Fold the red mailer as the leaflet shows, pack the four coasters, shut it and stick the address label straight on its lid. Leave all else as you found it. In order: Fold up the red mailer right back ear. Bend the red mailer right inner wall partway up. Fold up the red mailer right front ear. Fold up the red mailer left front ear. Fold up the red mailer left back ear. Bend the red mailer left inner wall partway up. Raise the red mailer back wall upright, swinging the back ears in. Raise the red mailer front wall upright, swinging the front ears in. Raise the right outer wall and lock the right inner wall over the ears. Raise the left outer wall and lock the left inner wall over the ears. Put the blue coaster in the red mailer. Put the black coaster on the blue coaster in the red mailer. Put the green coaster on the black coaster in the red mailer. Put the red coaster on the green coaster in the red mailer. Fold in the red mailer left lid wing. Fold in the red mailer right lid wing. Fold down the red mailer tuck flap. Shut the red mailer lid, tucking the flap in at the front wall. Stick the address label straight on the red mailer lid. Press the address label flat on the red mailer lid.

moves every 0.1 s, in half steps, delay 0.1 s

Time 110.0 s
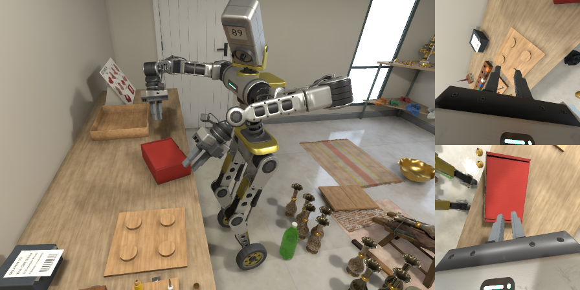C530 R435618507510595469435483426016e443580593 L482612408435573479562567540030e588553423

R440450534510480503500
R463470521507488502500
hold
R498500501
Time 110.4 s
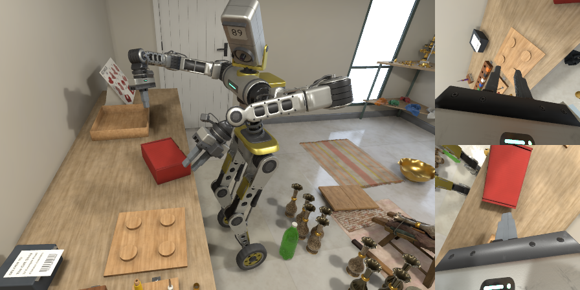C530 R424608513513596477446487417000e443574590 L482612408435573479562567540030e588553423

R500500500
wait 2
L500502500
R502500499
hold
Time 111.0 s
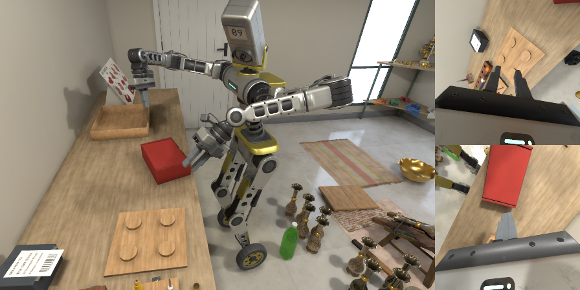C530 R424608513512597477446487417000e443574590 L482613408435573479562567540030e588553423

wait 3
B500500498
B500500496
L498500501 B500500493
B500500491
